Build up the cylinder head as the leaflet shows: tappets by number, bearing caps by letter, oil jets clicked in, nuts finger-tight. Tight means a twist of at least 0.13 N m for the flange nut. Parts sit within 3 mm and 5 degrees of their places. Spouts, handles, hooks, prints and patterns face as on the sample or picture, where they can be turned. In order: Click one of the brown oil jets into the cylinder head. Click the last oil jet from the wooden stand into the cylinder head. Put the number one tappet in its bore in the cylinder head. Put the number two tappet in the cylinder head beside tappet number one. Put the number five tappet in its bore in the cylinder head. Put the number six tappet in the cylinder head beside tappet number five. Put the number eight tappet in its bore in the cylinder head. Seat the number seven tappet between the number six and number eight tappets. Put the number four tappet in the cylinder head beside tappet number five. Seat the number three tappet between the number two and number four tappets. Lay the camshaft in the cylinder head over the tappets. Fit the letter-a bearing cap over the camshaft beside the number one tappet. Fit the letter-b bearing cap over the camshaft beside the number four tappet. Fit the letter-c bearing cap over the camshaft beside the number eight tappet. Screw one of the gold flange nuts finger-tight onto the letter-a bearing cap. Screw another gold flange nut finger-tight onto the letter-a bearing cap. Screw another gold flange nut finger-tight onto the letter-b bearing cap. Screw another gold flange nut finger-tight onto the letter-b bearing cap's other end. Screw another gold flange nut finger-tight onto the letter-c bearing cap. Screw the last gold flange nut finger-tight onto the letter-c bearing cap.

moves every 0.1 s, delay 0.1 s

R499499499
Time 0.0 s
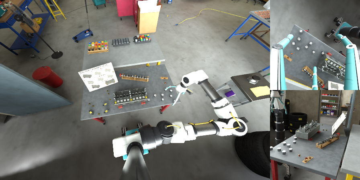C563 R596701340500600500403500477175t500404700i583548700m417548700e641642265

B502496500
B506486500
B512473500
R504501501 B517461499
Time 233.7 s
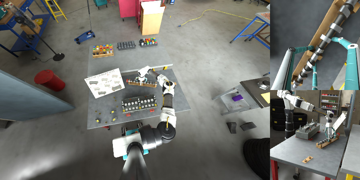C563 R522775420501599510514490599096t500489700i566538699m434538700e575674346

Rt500527488
Rt500526486i496497500m504497500
Rt500526485i496494500m505494499
Rt500525485i495490500m507490499
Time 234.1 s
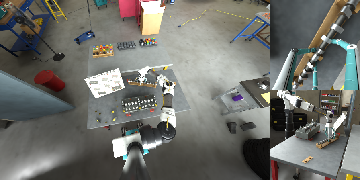C563 R522775419502599510513490599078t500505694i555535699m444535699e575674346

Ri494484501m508485500
Ri494479500m509481500
Ri493475501m510477501
Rt500524486i493472500m510475501
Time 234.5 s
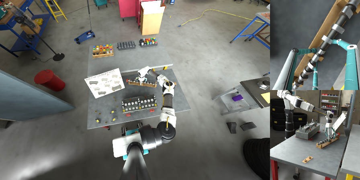C563 R522775419501599510514490599078t500506694i555535699m445535698e575675345

hold
hold
hold
R499492497
R499487497
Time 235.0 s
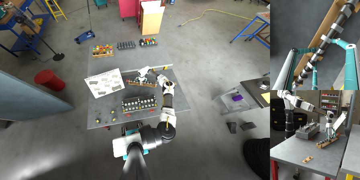C563 R522775419502599510514490599074t500503695i555531700m445531700e574674345

R499477497
R498466498
R498453498
R498439496
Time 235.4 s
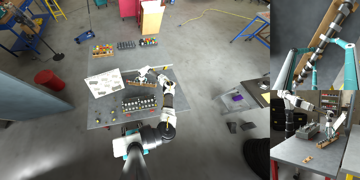C563 R522772418502600510514490599070t500500696i556527700m446529700e576672344

R498434495
R498432494e511470500
R498434492e510471499
R498436490500499500500e509473499
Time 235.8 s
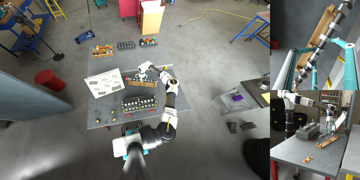C563 R522754418501599510513490599069t500500696i556526700m446529700e580664344

R497439485500498500500e511475497
R496444479500497499500e510477497
R494452469500497499500e513481495
R493462461500496499500e516485493
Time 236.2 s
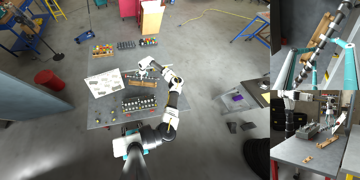C563 R521736414501600510512490599069t500500696i556527700m446529700e584655343

R492473453499495500500e521490490
R491482447499494500500e522493489
R490488444499494500500e520495490
R490491442499494500500e518497490
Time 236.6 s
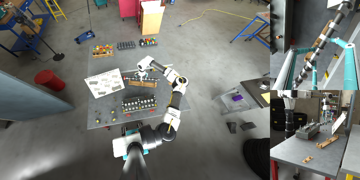C563 R519728401501600509506491599069t500500696i556527700m446529700e590651341

R490492442499494500500e518499490
R490493441499494500500e515500491
R490493441499494500500e513500492
R490493441498494500500e511500493
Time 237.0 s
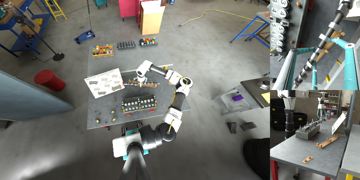C563 R516727382500600508500492600069t500500696i556526700m446529700e596650338

R490493441498494500500e510498494
R490493441499494500500e508497495
R490493441499494500500e506497496
R490494442499494500500e504500497
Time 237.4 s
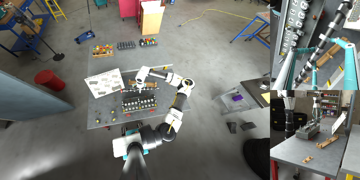C563 R513727364500600506493494600069t500500696i556526700m446529700e599650336

R491497444499494500500e503502498
R491502447499494500500e500502500
R493508455499495500500
R494514464499496500500
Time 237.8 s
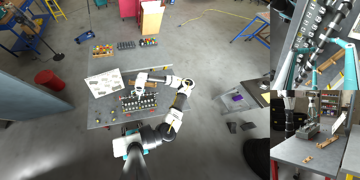C563 R510728346499600505486495599069t500500696i556526700m446529700e599651337

R496518476
R497518485
R498514492500499500500
R499508496
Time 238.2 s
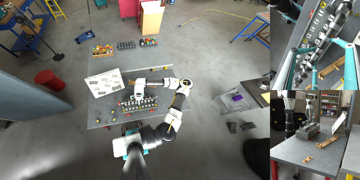C563 R509735337499600504482496598069t500500696i556526700m446529700e597654338

R499502498
hold
hold
hold
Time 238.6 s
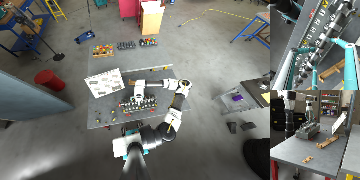C563 R509739336499600503482497598069t500500696i556527700m446529700e597656338

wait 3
R499495498
R499497498
R499501498500501499500
R499504498
R499507498
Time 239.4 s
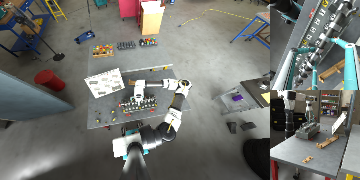C563 R509740336499600503482497598069t500500696i556526700m446529700e597656338

R498509498500501500500
R499509498
R499507498
R499505498
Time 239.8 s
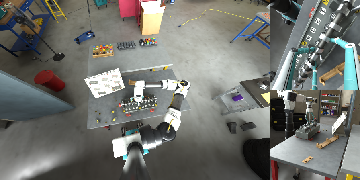C563 R509745336500600502483498599069t500500696i556527700m446529700e596659338

R499503498
R499500498
R499498499
hold
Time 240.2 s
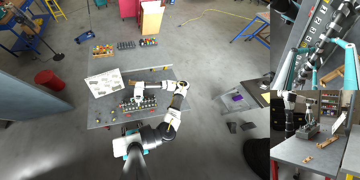C563 R509748336500600502483498599069t500500696i556527700m446529700e596661338

hold
hold
hold
hold
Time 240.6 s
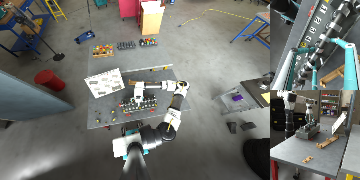C563 R509749336500600502484498599069t500500696i556527700m446529700e596661338

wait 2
Rt500481504i515509499m485509499
Rt500477505i518511498m482511498
Rt500476505i522513496m478513496
R500503498t500491502i512508498m489507498
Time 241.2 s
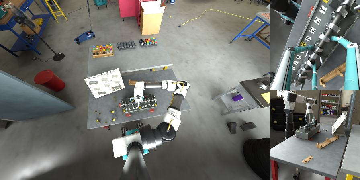C563 R509747337499600503483497599103t500482700i570535699m432538699e596660339

Rt500506499i498502501m502500501
Rt500511498i491498502m508497502
Rt500510499i490498502m508496502
Ri494499501
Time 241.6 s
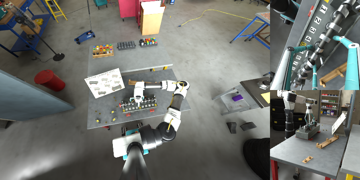C563 R509749337500600503483497599103t500485700i570538699m431539699e596661339

Rm502499500
hold
hold
Rt500500499
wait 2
R499495499
R499490498
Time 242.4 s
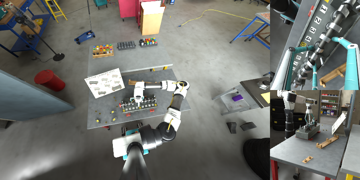C563 R509749337500600503483497599096t500489699i566538700m434538699e596661339

R499480498e503489498
R499470498e505483498
R497457498500501500500
R493450496500503500500
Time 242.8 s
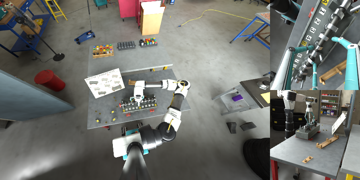C563 R509742337500600503483497599096t500489699i566538700m434538699e596658339

R483448495500508500500
R471454492500514500500
R454466490499521500500
R441478487499528500500
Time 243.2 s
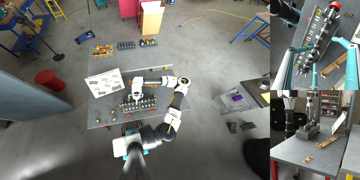C563 R503726335499600503494497600096t500489699i566538700m434538699e592651341

R430488485499533500500
R425494483499536500500
R422498482499537501500
R422500482500538501500
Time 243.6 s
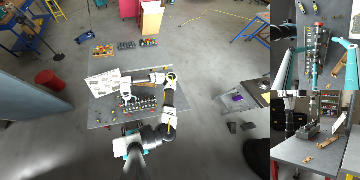C563 R481722331501600502530498595096t500489699i566538700m434538699e569648350

R423504483500538501500
R425509483500537501500e427498500
R431518485500534501500e433502495
R439528487500530501500
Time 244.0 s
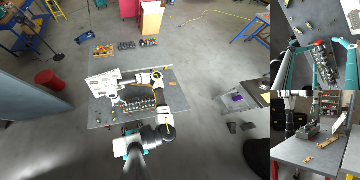C563 R456724326501600501567499574096t500489699i566538700m434538699e543649352

R453541489500523501500
R466551492500517501500
R480557495501510501500
R489560497501505501500
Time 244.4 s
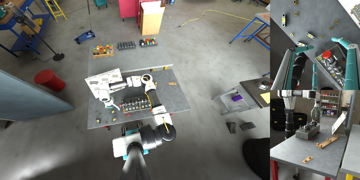C563 R442738323501600500584499554096t500489699i566538700m434538699e526654350

R495560498
R499558499
R500551499
R500542499500500501500
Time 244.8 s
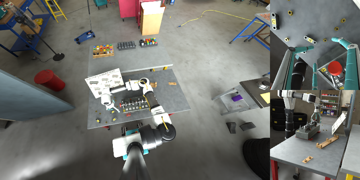C563 R440758323501600500586499552096t500489699i566538700m434538699e522665348

R499529498
R499519499
hold
R499504499
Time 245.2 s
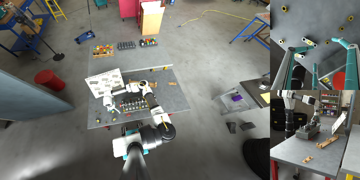C563 R440768322500600500586500552096t500489699i566538700m434538699e522672347

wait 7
R500499499
hold
hold
Rt500483501i481489501m521488501
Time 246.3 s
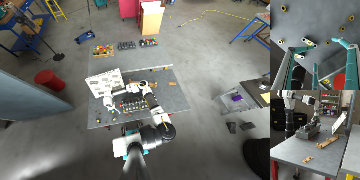C563 R440769322500600500586500552096t500489699i566538700m434538699e522673347

Rt500472505i473485502m527485502
Rt500470505i473485501m527485501
Rt500469502i475486499m524487499
Rt500470499i479488498m520489498
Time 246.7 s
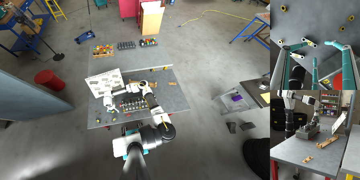C563 R440769322500600500586500552074t500458704i539523701m462522701e522673347

Rt500473498
Rt500477496
hold
hold
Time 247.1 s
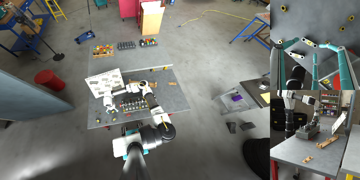C563 R440769322500600500586500552072t500423701i521513699m478513699e522673347

R500505499
R500512500
R501521500
R501525499
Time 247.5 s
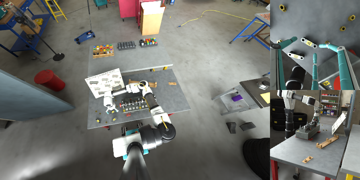C563 R440771323500600500586500552074t500419700i521512699m479513699e522673347

R501523498
R500516499
hold
R499504499
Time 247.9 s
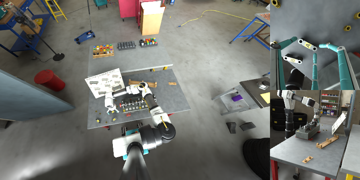C563 R440778323500600500586500552074t500419700i521512699m479513699e521678346

R499501499
hold
hold
Rt500505500i496497501m503498501
Ri497498501
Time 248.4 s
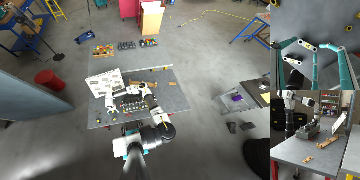C563 R440779323500600500586500552074t500420700i521512699m479513699e521678345

Rt500505500i497498501m503498501
Rt500505500i495497500m504497501
Ri495497500m504497500
R500499499i494497500m505497500
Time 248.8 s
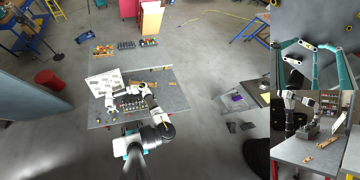C563 R440779323500600500586500552061t500427700i516509700m483510701e521678345

Ri494497499m506497499
Ri494496499m506497499
Ri493496498m506497499
Rt500502500i492496498m506497499
Rt500503500i491496497
